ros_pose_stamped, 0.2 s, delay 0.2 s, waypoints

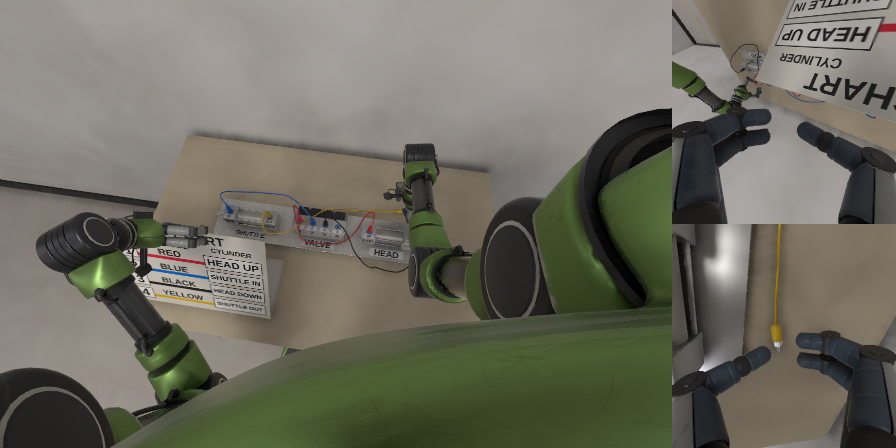R 458 -378 899, 20 -3 -98, 96 -18 21, 24, tips 0 -22 129, 12 20 131, -12 20 131. L 429 178 1180, 7 -72 -69, 62 57 -53, 25, tips 0 22 130, 12 -21 130, -12 -21 130. Base. Head -19 67. Camera 89 -20 1822, 37 -13 -92, -32 -95 0
right_pose: {position: {x: 0.4584, y: -0.3777, z: 0.8993}, orientation: {x: 0.763, y: 0.638, z: 0.070, w: 0.076}}
right_gripper: {position: 0.0243}
right_thumb: {thumb_x: 0.0000, thumb_y: -0.0215, thumb_z: 0.1292}
right_index: {index_x: 0.0115, index_y: 0.0198, index_z: 0.1310}
right_middle: {middle_x: -0.0115, middle_y: 0.0199, middle_z: 0.1311}
left_pose: {position: {x: 0.4289, y: 0.1780, z: 1.1801}, orientation: {x: 0.292, y: 0.872, z: -0.359, w: 0.159}}
left_gripper: {position: 0.0252}
left_thumb: {thumb_x: 0.0000, thumb_y: 0.0217, thumb_z: 0.1298}
left_index: {index_x: 0.0115, index_y: -0.0207, index_z: 0.1304}
left_middle: {middle_x: -0.0115, middle_y: -0.0205, middle_z: 0.1303}
base: {forward: 0.0000, left: 0.0000, turn_left: 0.000}
head: {pan: -0.329, tilt: 1.162}

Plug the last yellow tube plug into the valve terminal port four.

right_pose: {position: {x: 0.4569, y: -0.3788, z: 0.8933}, orientation: {x: 0.760, y: 0.644, z: 0.058, w: 0.067}}
right_gripper: {position: 0.0237}
right_thumb: {thumb_x: 0.0000, thumb_y: -0.0208, thumb_z: 0.1293}
right_index: {index_x: 0.0115, index_y: 0.0199, index_z: 0.1309}
right_middle: {middle_x: -0.0115, middle_y: 0.0200, middle_z: 0.1310}
left_pose: {position: {x: 0.4288, y: 0.1790, z: 1.1805}, orientation: {x: 0.292, y: 0.872, z: -0.360, w: 0.159}}
left_gripper: {position: 0.0256}
left_thumb: {thumb_x: 0.0000, thumb_y: 0.0219, thumb_z: 0.1299}
left_index: {index_x: 0.0115, index_y: -0.0204, index_z: 0.1303}
left_middle: {middle_x: -0.0115, middle_y: -0.0202, middle_z: 0.1302}
base: {forward: 0.0001, left: 0.0003, turn_left: 0.001}
head: {pan: -0.327, tilt: 1.147}
